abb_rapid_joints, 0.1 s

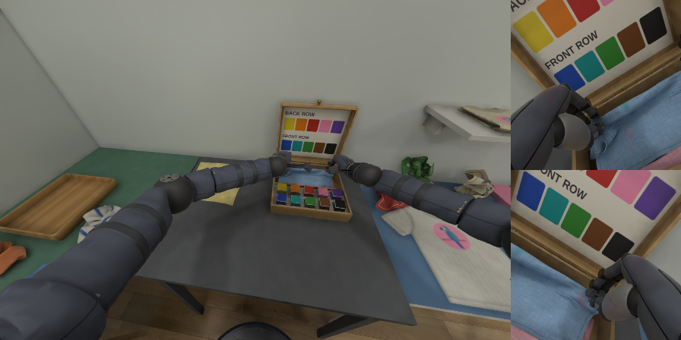R joints 75 48 -94 80 -152 26 -106, 722 -270 859, 37 15 -92, 93 0 37, 0, tips 15 47 121, 23 53 125, 5 55 125, -10 44 56, -22 42 51. L joints 72 4 -88 61 21 -47 78, 721 -85 862, 32 -20 -93, -93 10 -34, 0, tips 18 -48 121, 19 -60 127, 3 -46 121, -10 -43 56, -22 -42 51. Torso joints 653. Base. Head 5 42. Camera 134 7 1371, 74 7 -67, 9 -100 0
T_ROB_R: MoveAbsJ [74.8,48.5,-94.2,80.0,-151.8,26.5,-106.0], vmax, fine, tool0;
T_ROB_R: g_MoveTo 0.0;
T_ROB_R: Set_thumb [14.9,47.4,121.3];
T_ROB_R: Set_index [23.0,52.6,124.8];
T_ROB_R: Set_middle [5.3,55.1,125.1];
T_ROB_R: Set_ring [-9.9,43.5,56.1];
T_ROB_R: Set_little [-22.1,42.1,50.9];
T_ROB_L: MoveAbsJ [72.0,4.0,-87.6,61.2,21.5,-46.9,78.0], vmax, fine, tool0;
T_ROB_L: g_MoveTo 0.0;
T_ROB_L: Set_thumb [18.3,-47.8,121.3];
T_ROB_L: Set_index [19.3,-60.0,126.6];
T_ROB_L: Set_middle [2.9,-46.4,120.7];
T_ROB_L: Set_ring [-10.2,-42.9,55.9];
T_ROB_L: Set_little [-22.0,-41.9,50.7];
Set_torso [653.0];
Set_base [0.0,0.0,0.0];
Set_head [5.0,41.9];

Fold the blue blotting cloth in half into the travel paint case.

T_ROB_R: MoveAbsJ [72.9,47.2,-92.8,77.3,-154.5,24.7,-104.7], vmax, fine, tool0;
T_ROB_R: Set_thumb [16.2,54.2,118.8];
T_ROB_R: Set_index [21.6,46.6,122.3];
T_ROB_R: Set_middle [5.2,47.6,121.1];
T_ROB_R: Set_ring [-10.2,43.4,55.1];
T_ROB_R: Set_little [-21.8,42.1,51.0];
T_ROB_L: MoveAbsJ [70.7,2.7,-87.6,57.8,17.7,-44.2,79.8], vmax, fine, tool0;
T_ROB_L: Set_thumb [19.9,-71.0,108.2];
T_ROB_L: Set_index [19.6,-37.3,117.4];
T_ROB_L: Set_middle [4.6,-40.6,117.3];
T_ROB_L: Set_ring [-10.6,-42.7,56.5];
T_ROB_L: Set_little [-21.6,-41.9,50.7];
Set_base [0.1,0.0,0.0];
Set_head [5.1,41.9];
